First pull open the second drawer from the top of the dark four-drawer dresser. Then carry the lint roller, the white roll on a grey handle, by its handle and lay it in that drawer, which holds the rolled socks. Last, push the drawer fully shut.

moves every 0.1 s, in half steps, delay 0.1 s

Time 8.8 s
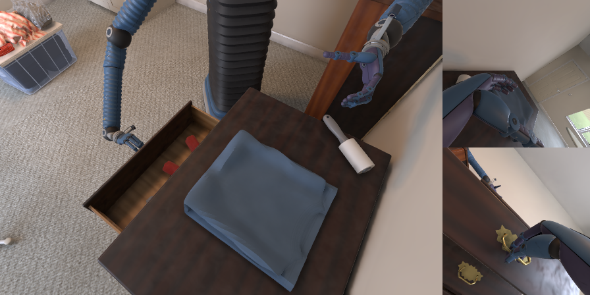C560 R416743390576537447531407479000t514533644i520545642m506544641r489547638e383673516 L584604366405501470471476593116t515527639i523389642m506389642r489389637e700574498

R481488511
hold
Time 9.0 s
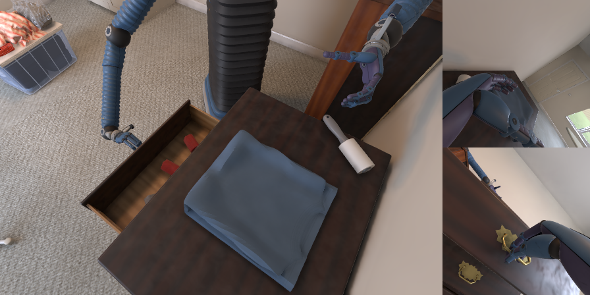C560 R415743391576537447531407479000t514533644i520545642m506544641r489547638e382673517 L584604366405501470471476593116t515527639i523389642m506389642r489389637e700574498

R491488505
hold
Rt504526496i499486492m500495497r501493496 L500490502
Rt501509500i500495498m500498499r500498499 L499466494504498499500
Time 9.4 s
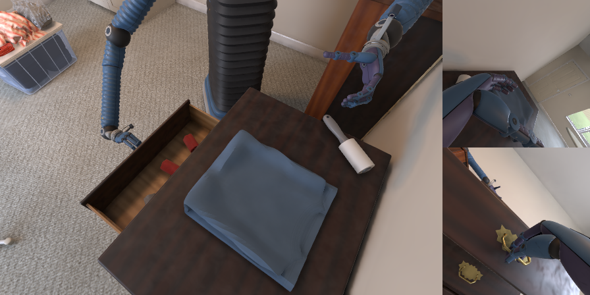C560 R414743392576537447531407479000t514533644i520545642m506544641r489547638e382673517 L584604366405501470471476593116t515527639i523389642m506389642r489389637e700574498

R491488505t500499500i499500500m500501500r500501500 L498438486510498497500
R489488508i499501500 L497416480514498496500
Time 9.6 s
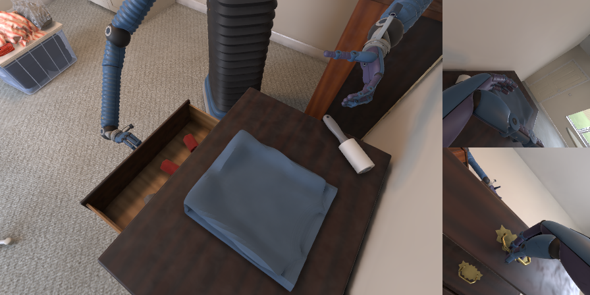C560 R414743391576537447531407479000t514532644i521545642m506544641r489547638e381673517 L583602365405501470471475592116t515527639i523389642m506389642r489388637e700571498

Rt500501500i499501500m500501500r500501500 L496408476516496496500
R491496507t500502500i500501499m500500499r500501499 L496410476516496496500
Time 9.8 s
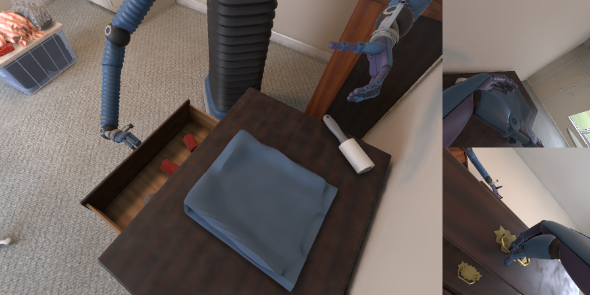C560 R414742392576537447530407479005t514528644i520547643m506547642r489549639e381672518 L583592362405504469469470590116t515527639i523389642m506389642r489388637e693550496

R493496507t500501500i499502499m500501498r500503499 L499416478515496494500
R489492510t500496500i500508499m500508499r500509500 L501428480513496494500
